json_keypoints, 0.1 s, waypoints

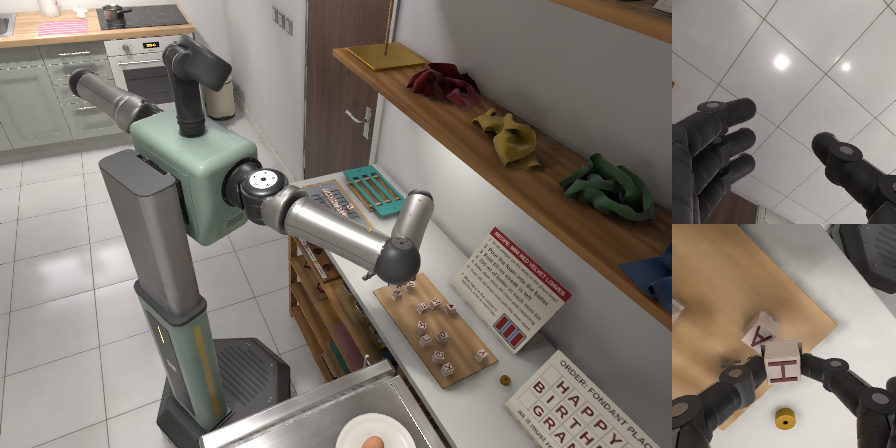R 368 -470 107, -2 5 -100, -41 91 5, 18, tips 0 -19 144, 23 88 140, 0 16 146, -23 83 143. L 251 699 -5, -1 0 -100, -19 98 1, 40, tips 0 29 145, 23 -28 147, 0 -28 147, -23 -28 147. Base. Camera -474 -856 1104, 60 45 -66, 64 -76 6
{"right": {"points": [371.2, -476.0, 226.7, 376.3, -487.5, 105.8, 360.6, -453.1, 107.8], "thumb": [0.0, -19.4, 144.2], "index": [23.0, 88.3, 140.2], "middle": [0.0, 16.2, 145.7], "ring": [-23.0, 82.8, 142.6]}, "left": {"points": [251.8, 698.3, 115.3, 244.9, 728.2, -4.6, 256.3, 669.4, -4.9], "thumb": [0.0, 29.5, 144.8], "index": [23.0, -28.1, 146.6], "middle": [0.0, -28.1, 146.6], "ring": [-23.0, -28.1, 146.6]}, "base": [0.0, 0.0, 0.000]}

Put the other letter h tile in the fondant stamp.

{"right": {"points": [389.8, -455.6, 222.9, 392.9, -460.1, 102.4, 381.8, -438.8, 103.7], "thumb": [0.0, -2.3, 137.2], "index": [23.0, 85.4, 142.3], "middle": [0.0, -8.8, 134.7], "ring": [-23.0, 78.0, 144.4]}, "left": {"points": [250.8, 699.7, 114.8, 245.1, 729.1, -5.2, 256.0, 670.1, -5.2], "thumb": [0.0, 29.3, 145.3], "index": [23.0, -27.4, 147.0], "middle": [0.0, -27.4, 147.0], "ring": [-23.0, -27.4, 147.0]}, "base": [0.4, 0.0, 0.000]}
